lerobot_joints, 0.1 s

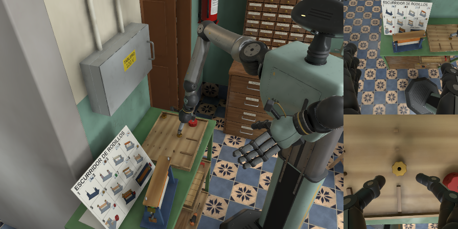R joints 59 97 -123 111 -20 -28 -131, 221 -574 82, 14 -23 -96, -75 -66 5, 48, tips 0 -34 145, 23 103 129, 0 32 146, -23 100 132. L joints 103 62 -54 142 -71 17 -143, 415 89 621, 40 -62 -68, -85 -53 -2, 126, tips 0 76 145, 23 -74 147, 0 -74 147, -23 -74 147. Torso joints 940. Base. Camera 890 467 1195, -39 -67 -63, -85 53 -3
{"right_j1.pos": 59.4, "right_j2.pos": 97.0, "right_j3.pos": -122.6, "right_j4.pos": 110.9, "right_j5.pos": -19.8, "right_j6.pos": -28.4, "right_j7.pos": -130.8, "right_grip.pos": 38, "right_thumb_x.pos": 0.0, "right_thumb_y.pos": -34.0, "right_thumb_z.pos": 145.1, "right_index_x.pos": 23.0, "right_index_y.pos": 102.6, "right_index_z.pos": 128.9, "right_middle_x.pos": 0.0, "right_middle_y.pos": 31.9, "right_middle_z.pos": 146.3, "right_ring_x.pos": -23.0, "right_ring_y.pos": 99.7, "right_ring_z.pos": 131.7, "left_j1.pos": 102.7, "left_j2.pos": 61.8, "left_j3.pos": -53.7, "left_j4.pos": 141.7, "left_j5.pos": -70.9, "left_j6.pos": 16.9, "left_j7.pos": -142.7, "left_grip.pos": 100, "left_thumb_x.pos": 0.0, "left_thumb_y.pos": 75.8, "left_thumb_z.pos": 144.9, "left_index_x.pos": 23.0, "left_index_y.pos": -74.1, "left_index_z.pos": 146.5, "left_middle_x.pos": 0.0, "left_middle_y.pos": -74.1, "left_middle_z.pos": 146.5, "left_ring_x.pos": -23.0, "left_ring_y.pos": -74.1, "left_ring_z.pos": 146.5, "t1.pos": 940.5, "forward.pos": 0.0, "left.pos": 0.0, "turn_left.pos": 0.0}

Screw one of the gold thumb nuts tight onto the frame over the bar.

{"right_j1.pos": 59.3, "right_j2.pos": 96.7, "right_j3.pos": -122.7, "right_j4.pos": 110.5, "right_j5.pos": -19.6, "right_j6.pos": -28.3, "right_j7.pos": -130.6, "right_grip.pos": 39, "right_thumb_x.pos": 0.0, "right_thumb_y.pos": -33.8, "right_thumb_z.pos": 145.1, "right_index_x.pos": 23.0, "right_index_y.pos": 102.4, "right_index_z.pos": 128.9, "right_middle_x.pos": 0.0, "right_middle_y.pos": 32.2, "right_middle_z.pos": 146.1, "right_ring_x.pos": -23.0, "right_ring_y.pos": 103.8, "right_ring_z.pos": 127.6, "left_j1.pos": 102.7, "left_j2.pos": 61.8, "left_j3.pos": -53.7, "left_j4.pos": 141.7, "left_j5.pos": -70.9, "left_j6.pos": 16.9, "left_j7.pos": -142.7, "left_grip.pos": 100, "left_thumb_x.pos": 0.0, "left_thumb_y.pos": 75.8, "left_thumb_z.pos": 144.9, "left_index_x.pos": 23.0, "left_index_y.pos": -74.1, "left_index_z.pos": 146.5, "left_middle_x.pos": 0.0, "left_middle_y.pos": -74.1, "left_middle_z.pos": 146.5, "left_ring_x.pos": -23.0, "left_ring_y.pos": -74.1, "left_ring_z.pos": 146.5, "t1.pos": 940.4, "forward.pos": -0.1, "left.pos": -0.1, "turn_left.pos": 0.0}
